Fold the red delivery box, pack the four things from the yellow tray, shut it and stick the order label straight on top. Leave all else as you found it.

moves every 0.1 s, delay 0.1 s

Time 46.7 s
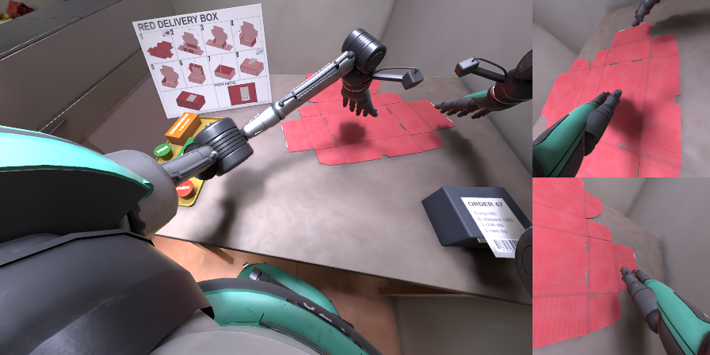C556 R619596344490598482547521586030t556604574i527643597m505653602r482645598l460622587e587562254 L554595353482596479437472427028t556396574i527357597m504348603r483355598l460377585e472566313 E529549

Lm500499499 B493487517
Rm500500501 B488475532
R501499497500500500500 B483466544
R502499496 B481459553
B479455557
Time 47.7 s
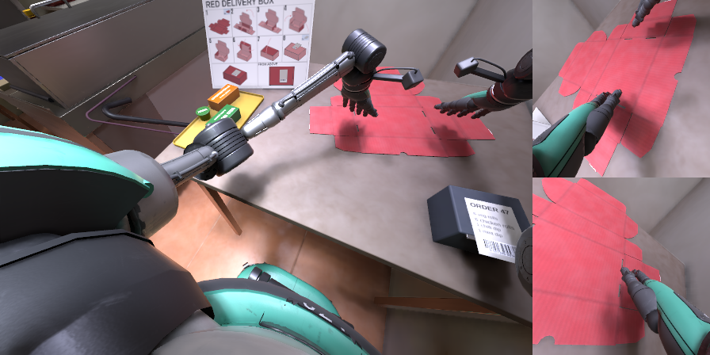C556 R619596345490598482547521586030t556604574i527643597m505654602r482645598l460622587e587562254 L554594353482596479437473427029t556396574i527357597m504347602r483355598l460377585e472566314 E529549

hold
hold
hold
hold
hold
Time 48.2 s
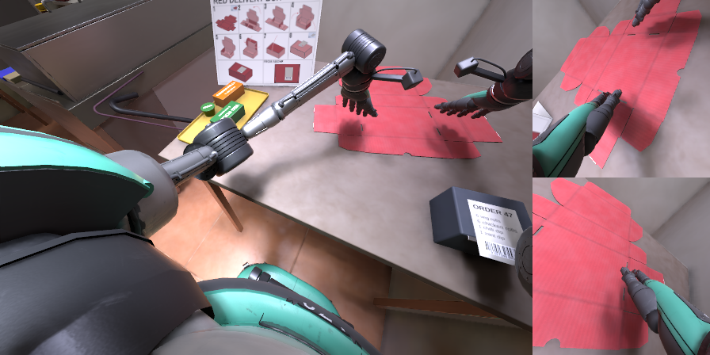C557 R619596344490598482547521586030t556604574i527643597m505654602r482645598l460622587e587562253 L554595353482596479437472427029t556396574i527357597m504347602r483355598l460377585e473566312 E529549

hold
hold
Rl500501498
hold
hold
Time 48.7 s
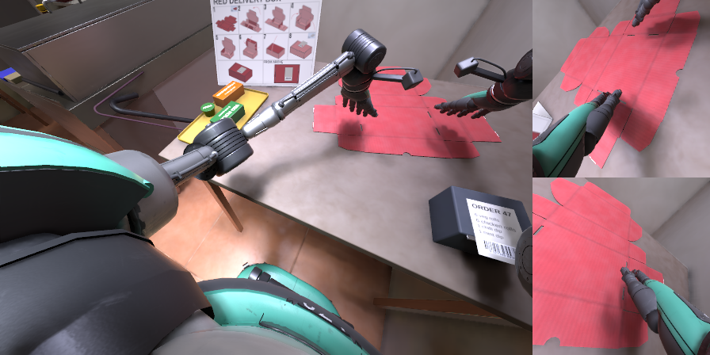C556 R619596344490598482547521586030t556604574i527643597m505654602r482645598l461621588e587562254 L554595353482596479437472427029t556396574i527357597m504347602r483355598l460377585e472566313 E529549

Rl499503497 E497499
E481489
Rl499503496 E451471
Rl500500499 E417451
Rl500499501 E390435
E380429
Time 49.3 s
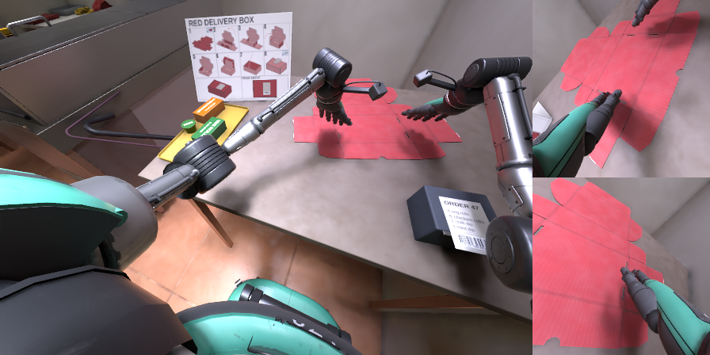C550 R593598364494598480529521593030t556604574i527643597m505654602r482645598l460624584e580564269 L528597360487596476453472416029t556396574i527357597m504347602r483355598l460377585e456568304 E517542

E390435
E420452
hold
hold
hold
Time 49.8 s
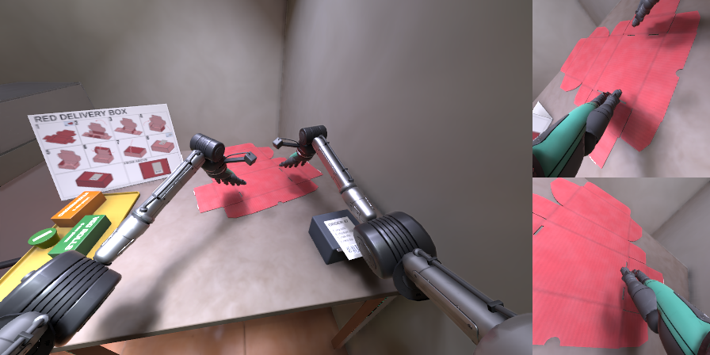C535 R526604388503598479486521597030t556604574i527643597m505654602r482645598l460623585e555570297 L469602356498596472494472404029t556396574i527357597m504347602r483355598l460377585e428574275 E491526

hold
hold
hold
hold
R515500493498502500500 L481500508499501500500
R530500487496504499500 L462501517498501500500
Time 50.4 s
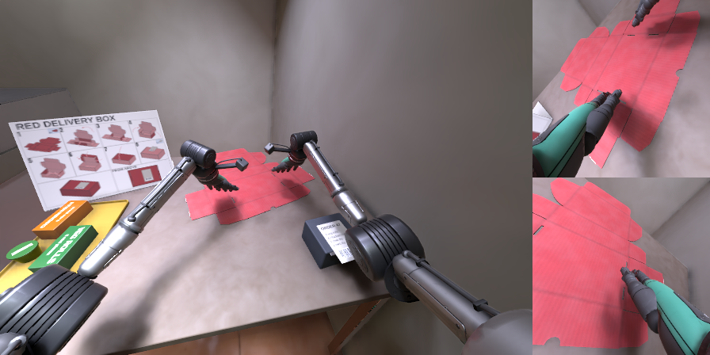C535 R524604388503598479485522596030t556604574i527643597m505654602r483645598l460623585e555571298 L463603356499596472495472404029t556396574i527357597m504347602r483355598l460377585e426574274 E490526

R539500484494506499500 L451501521498501500500
R538500483494506500500 L452502521498502500500
R538500483494506500500 L452502521498502500500
R535500484494505499500 L455502520498501500500
R523500490 L471500512
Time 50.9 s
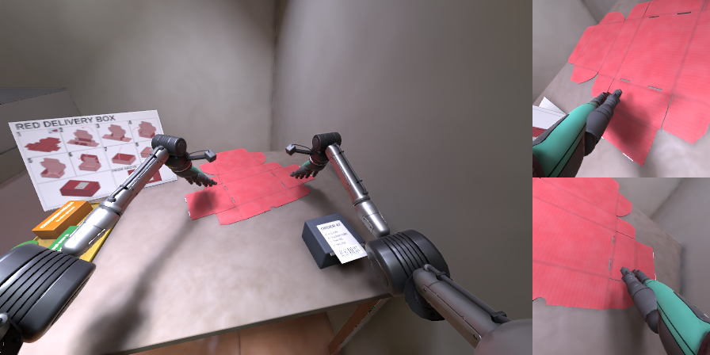C535 R543605379501595469495531595030t556604574i527643597m505654602r483645598l460623585e566576294 L439604367498594467493467406029t556396574i527357597m504347602r483355598l460377585e424563278 E490526

hold
R501500499499500500500 L499500500
hold
R499500500
R499504500 L501504500
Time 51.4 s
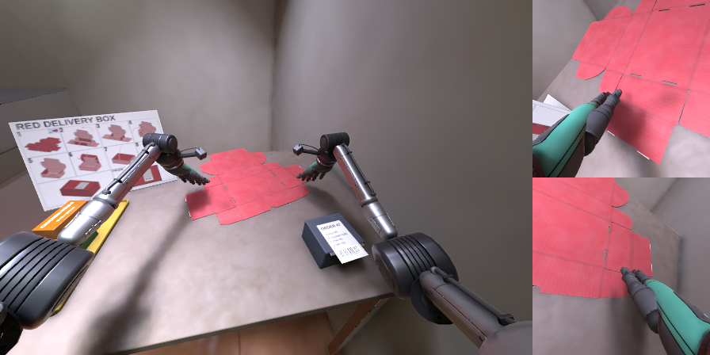C535 R545605378501595467496533594030t556604574i527643597m505654602r483645598l460623585e567576293 L436604368498595467493467406029t556396574i527357597m504347602r483355598l460377585e424562278 E490526

R499508500 L500508500
R499510499 L500511500
R499510499 L500511500500500501500
R499510500 L500511500
R500509500 L501510500
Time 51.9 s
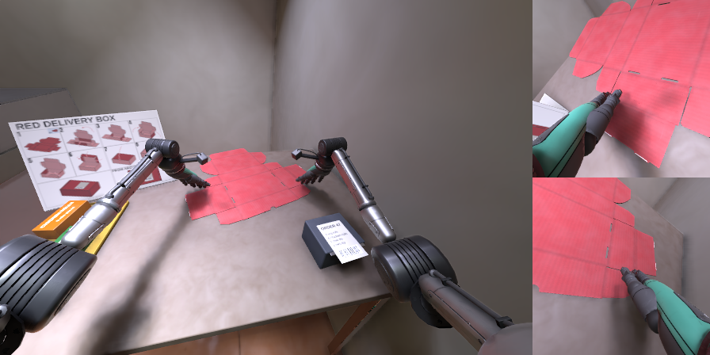C535 R545609378501595467495533594030t556604574i527643597m505654602r483645598l460623585e566578292 L436609368497595467493467406029t556396574i527357597m504347602r483355598l460377585e425564278 E490526

R500506499 L501506500
Rm500501499
Rm500501499
R500501501 Lm501501501
Rm500499501
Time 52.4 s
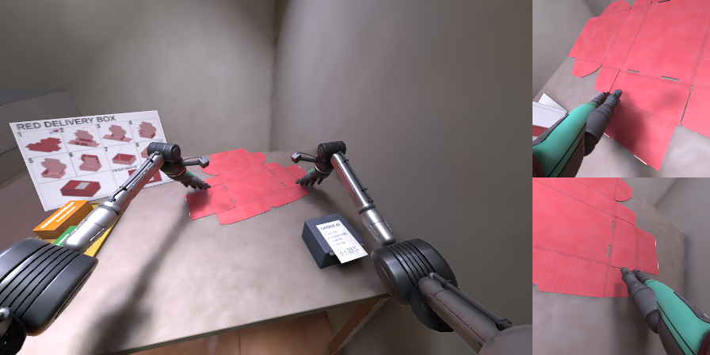C534 R545611378501595468495532595031t556604574i527643597m505655600r483645598l460623585e566579292 L436610369497595469493469405029t556396574i527357597m504346601r483355598l460377585e424565278 E490526

R500501501
R499502501 L500503499m501501501
R497502501m499499500 L502503499
R496502502m500498501 L504503498
R495502503m500497503 L506503498m502502502
R495502503m502497503 L506503498
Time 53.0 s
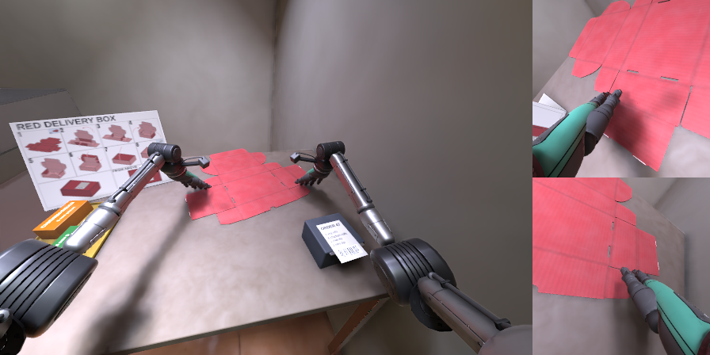C534 R544611379501595468496532595030t556604574i527643597m503654600r483645598l460623585e566578293 L437610369497595469494469405030t556396574i527357597m502346600r483355598l460377585e424565278 E490526

R496502501m502497503
Rm504497503 Lm505502503
L502502499m505503504
Rm505498502 Lm506503504
L501502499m505504505
Lm505504505
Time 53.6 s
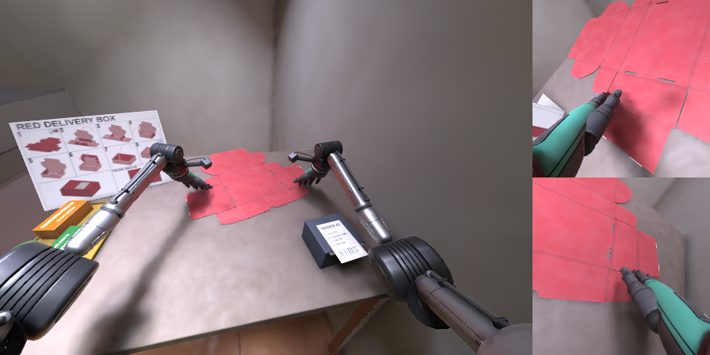C534 R543611379501595469496531595029t556604574i527643597m504653601r483645598l460623585e565578293 L438611368497595469494469405030t556396574i527357597m503345600r483355598l460377585e425566278 E490526

Rm504497504 L501502497m505505506
R501502499498499500500 L503502488497503500500
R504502498497498500500 L504501478497505500500
R506502497497497500500 L504502472497506500500m503504505
R506502496497497500500m502497504 L505502471496507499500m503506506
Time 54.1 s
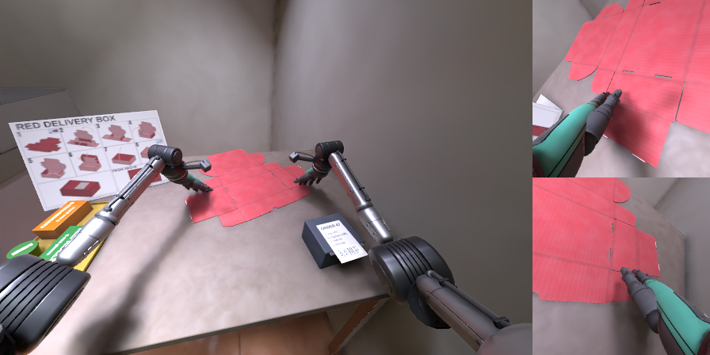C535 R544611379502595468494532595030t556604574i527643597m506654601r483645598l460623585e566578293 L439610362495595469490469406030t556396574i527357597m505345601r483355598l460377585e420571273 E490526

R507502496497497500500 L506501471496507500500
R507502496497497500500m501497504 L506501471496507500500
R507503496497497500500m500496505 L506502471495507500500
R506503496m499495506 L506502472495507500500m504505505
R505502495497498500500m499494507 L506502471495507500500
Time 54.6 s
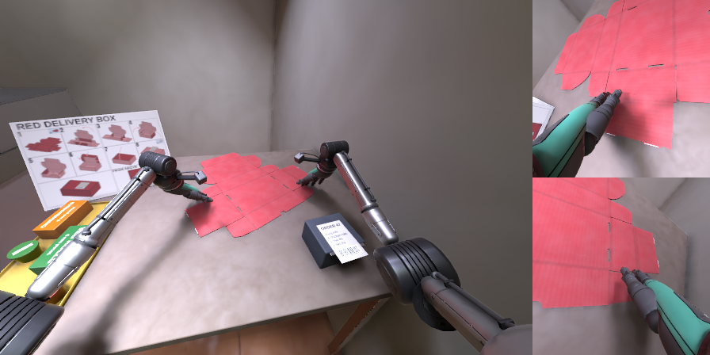C534 R547611378503594467490533594031t556604574i527643597m507656599r483645598l460623585e568578292 L442610348492594467480466408029t556396574i527357597m504346601r483355598l460377585e413578265 E490526

R503502495497497500500m499493508 L504501471496507500500
R501502494m499493509 L503501471496506500500m504506507
R500502493497498500500m499492509 L502501470495506501500m503506507
R499503493497498499500m500492510 L502501470495506501500
R498503493497498499500 L502501470496506501500
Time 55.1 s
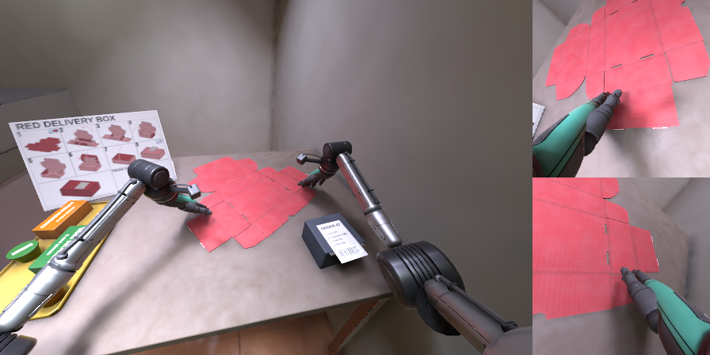C535 R548610375505594466487534593031t556604574i527643597m504655600r483645598l460623585e569579291 L443609334488593466472464411029t556396574i527357597m506346601r483355598l460377585e408583257 E490526

R497503493496498500500m501492509 L502501471496506500500m502506507
R497502492496497500500m502490510 L502501471495506501500
R497503492496497500500m503490511 L502501471495506501500m501506506
R497503492496497500500m503492508 L502501472496506501500
Rm504493507 L502502481
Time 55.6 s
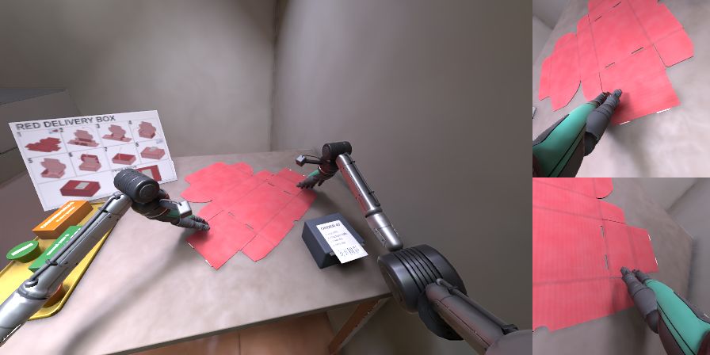C535 R547610373506594466484535592030t556604574i527643597m502654601r483645598l460623585e570581290 L444609320484593466464462415029t556396574i527357597m505347602r483355598l460377585e403585249 E490526

Rm505492508
R499504498
Rm505493507
R497504497 L499502497497502501500m502505506
R492504496497499500500m505493507 L495502488497505501500
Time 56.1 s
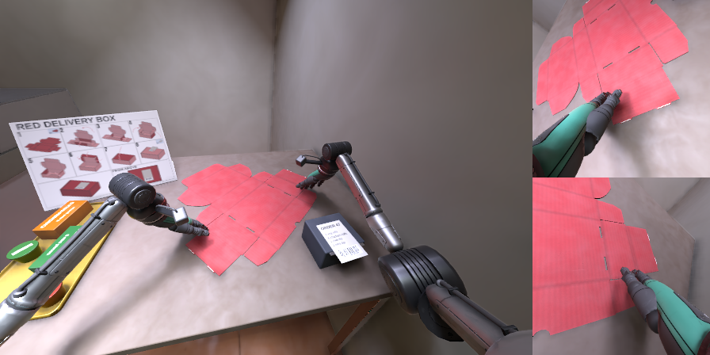C535 R546610372506594465484535592030t556604574i527643597m503653602r483645598l460623585e570581290 L444609318484592465462462416029t556396574i527357597m504346602r483355598l460377585e402586248 E490526

R485504494498498500500 L491503479498509500500
R481504492m506493507 L489503474499511500500m502506506
R480504492498498500500m506493507 L489503473499511500500m502506506
R481504492498498500500m507493507 L490502473498511500500m502505505
R480504491499498500500m506493507 L490503473498511500500m502505505
